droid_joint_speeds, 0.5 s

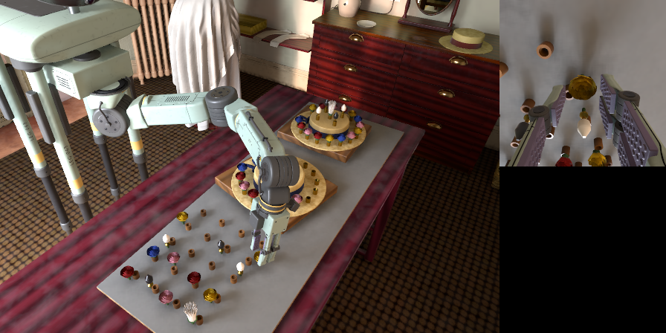R joints -30 101 90 67 -110 -91 74, 839 -88 878, -6 -16 -99, 93 -38 0, 39. Torso joints 601. Base. Camera 1152 -604 1639, -44 64 -63, 82 57 1

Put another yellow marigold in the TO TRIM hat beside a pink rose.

[0.00, -0.01, 0.06, 0.01, -0.02, 0.05, 0.01, 0.68, 0.001, 0.000, 0.000, 0.000]
